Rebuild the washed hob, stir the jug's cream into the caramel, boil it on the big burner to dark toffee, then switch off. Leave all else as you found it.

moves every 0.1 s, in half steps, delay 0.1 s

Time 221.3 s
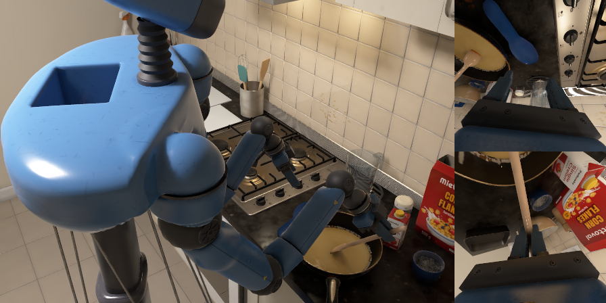C533 R612717480567573488544473586012e518702436 L555722559550587502497500600070e477717514

R509500456
R516500418
R504500422
R486498447
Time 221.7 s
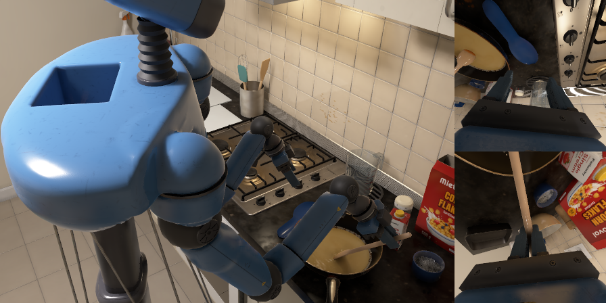C533 R613717474567573488544473586012e517705432 L555722559550587502497500600070e477717514

R462498478
R445498505
R442500525
R451500537
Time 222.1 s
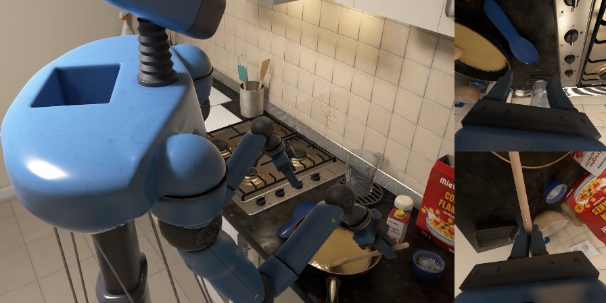C533 R607716465568573489544473586012e511709427 L555722559550587502497500600070e477717514

R479500541
R514500542
R552500545
R578500549
